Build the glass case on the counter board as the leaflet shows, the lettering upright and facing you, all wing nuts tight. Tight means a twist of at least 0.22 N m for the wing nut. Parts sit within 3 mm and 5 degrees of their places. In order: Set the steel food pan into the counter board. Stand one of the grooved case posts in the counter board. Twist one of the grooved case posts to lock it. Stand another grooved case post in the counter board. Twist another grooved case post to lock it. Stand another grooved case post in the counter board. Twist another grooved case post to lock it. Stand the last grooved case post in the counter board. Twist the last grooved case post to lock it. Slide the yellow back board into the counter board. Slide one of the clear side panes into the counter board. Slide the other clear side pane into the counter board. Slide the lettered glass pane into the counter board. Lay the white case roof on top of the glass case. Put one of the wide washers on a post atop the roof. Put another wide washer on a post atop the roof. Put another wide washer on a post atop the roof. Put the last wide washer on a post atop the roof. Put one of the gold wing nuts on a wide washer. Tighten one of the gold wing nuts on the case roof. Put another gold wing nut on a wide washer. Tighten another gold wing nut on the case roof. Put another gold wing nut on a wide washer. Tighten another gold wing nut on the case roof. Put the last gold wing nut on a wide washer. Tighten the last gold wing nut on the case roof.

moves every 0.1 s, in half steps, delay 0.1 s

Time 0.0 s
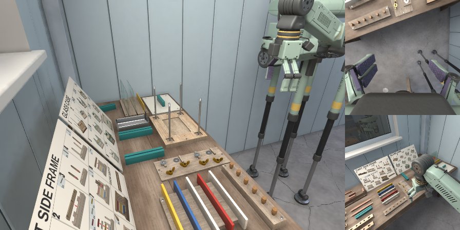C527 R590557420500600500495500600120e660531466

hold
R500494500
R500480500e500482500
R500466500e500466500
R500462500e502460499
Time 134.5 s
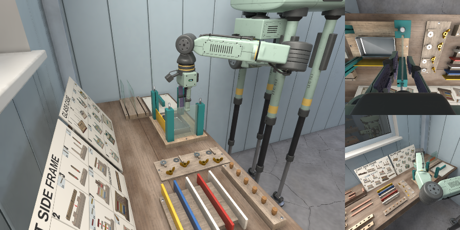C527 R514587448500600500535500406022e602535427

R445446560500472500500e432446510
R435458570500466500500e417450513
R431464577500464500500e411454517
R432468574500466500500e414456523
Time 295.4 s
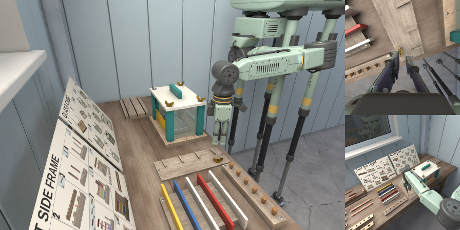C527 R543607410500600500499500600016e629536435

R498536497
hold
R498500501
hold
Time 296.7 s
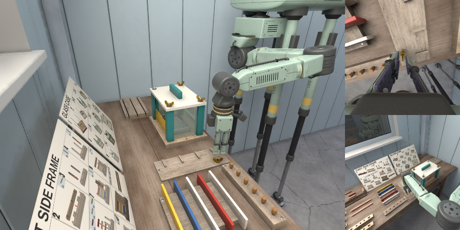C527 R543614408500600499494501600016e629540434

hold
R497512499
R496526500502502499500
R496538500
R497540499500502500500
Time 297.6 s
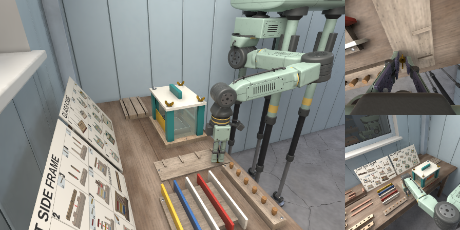C527 R542623408500600500496500600016e628546433

hold
R500500500500500500484
hold
hold
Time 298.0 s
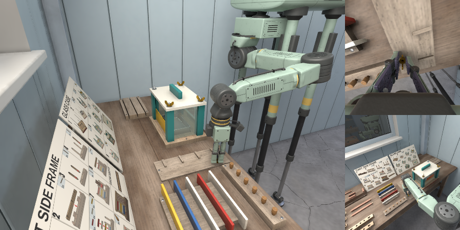C527 R542623408500600500496500600016e628546433

hold
hold
hold
hold
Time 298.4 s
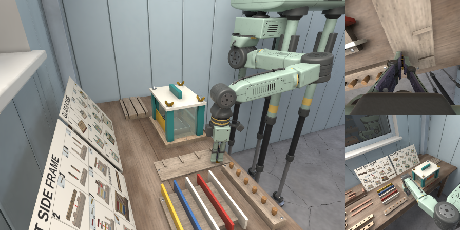C527 R542623408500600500496500600003e627546433

hold
hold
hold
R500476500e501480502
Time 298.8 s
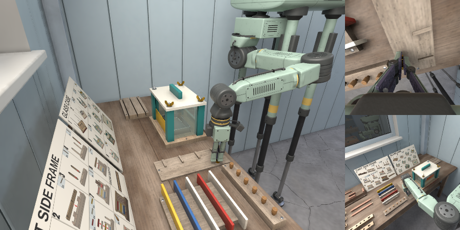C527 R542623408500600500496500600003e627546433

R499450503500502500500e502468503
R493418508500506500500e499454505
R487400517502508499500e496450505
R483388522502510499500e492446507
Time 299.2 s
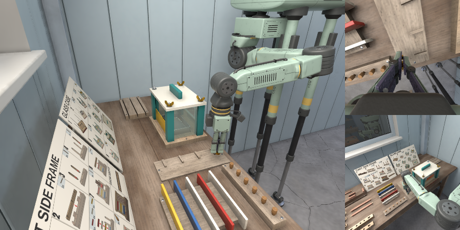C527 R542614409500600500497500600003e628540434

R482388524500512500500e491446508
R484392523500512500500e488448507
R482390524502512499500e483448507
R478396529502512499500e478452506
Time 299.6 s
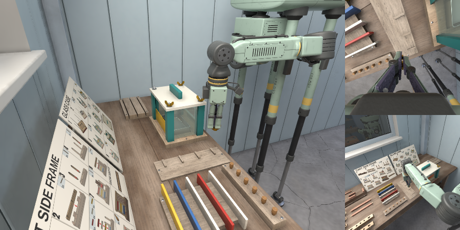C527 R538588414500600499506501600003e626529436

R471402538502514499500e472454504
R464428549502514499500e466464501
R454452559500514500500e461472497
R446474571500516500500e454480492
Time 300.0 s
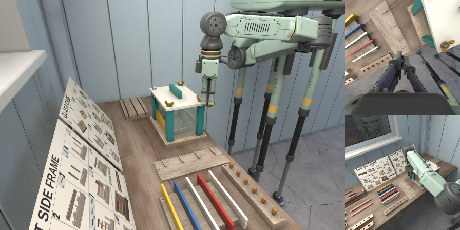C527 R531570423500600500516500599003e621519437

R441486581500516500500
R438496585500516500500e435514475
R432498590501518502500
R432500590503518501500
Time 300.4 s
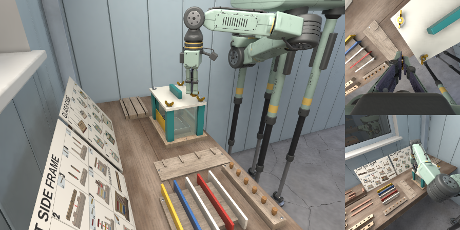C527 R518567440500600499528501596003e609517434

R432500593502518499500
R430500594500518500500e410484501
R432500590501518502500e408500501
R434500589501518502500e401520497
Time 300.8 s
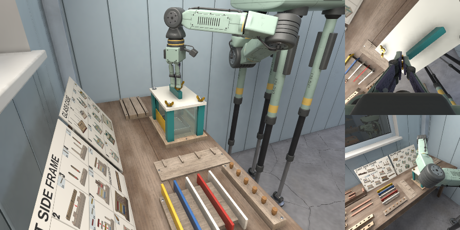C527 R503567459501600499540500592003e591516432

R436500588501518502500e399514506
R441502581500516500500e411498517
R442502580501516502500e415494524
R432510590501518502500e404496533
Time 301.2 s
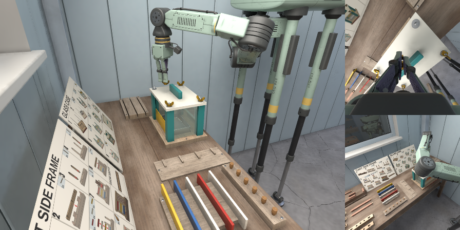C527 R490567477501600500551500586003e570518433

R426518599501518502500e394500541
R444530574500514500500e421508532
R473534537501508502500
R493522511
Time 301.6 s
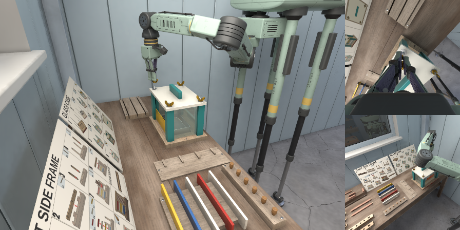C527 R478571493501600499560500580003e551518440

hold
hold
hold
hold
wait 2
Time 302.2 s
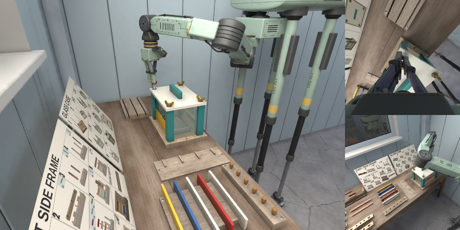C527 R477573494500600500561500579003e549520440

R499504498
R499508498
R500512500
R500512500
R500510500
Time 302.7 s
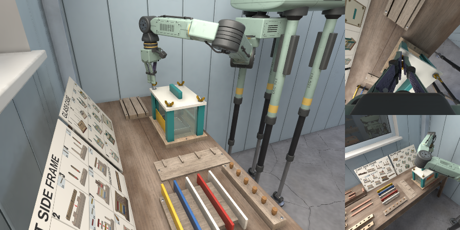C527 R477575494500600500561500579003e549520440

R500510500
R500510500
R500500500
R500498500
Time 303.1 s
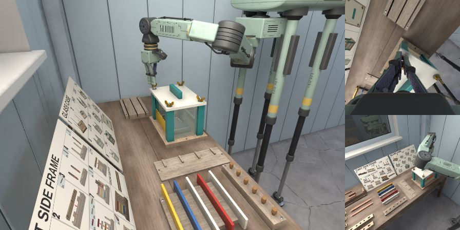C527 R477576494500600500561500579003e549521440

hold
hold
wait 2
R500498500
hold
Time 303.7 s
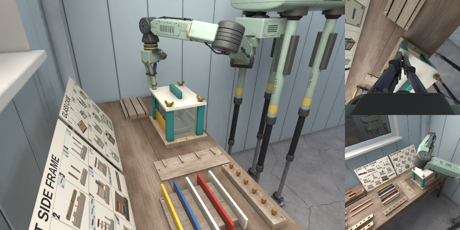C527 R477576494500600500561500579003e549521440

R500500500
R500504500
R501508502
hold
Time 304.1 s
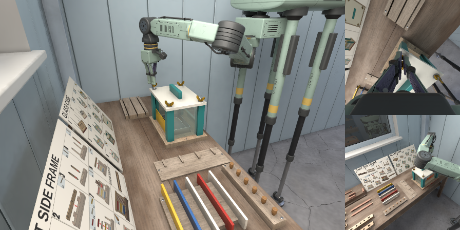C527 R477576494500600500561500579003e549521440

R500506500
hold
hold
R500498500
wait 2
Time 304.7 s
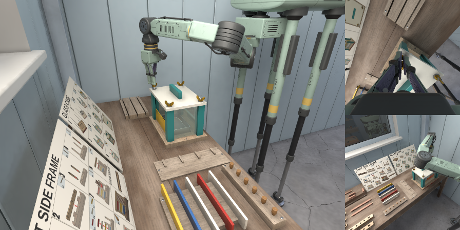C527 R477576494500600500561500579003e549521440

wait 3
R501498502
hold
R500502500
R500508500
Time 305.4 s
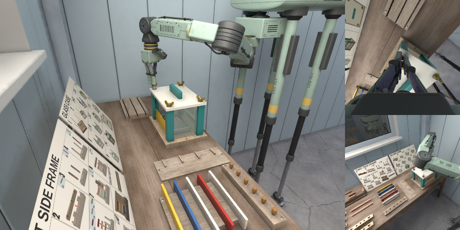C527 R477575494500600500561500579003e549521440

R500508500
hold
hold
hold
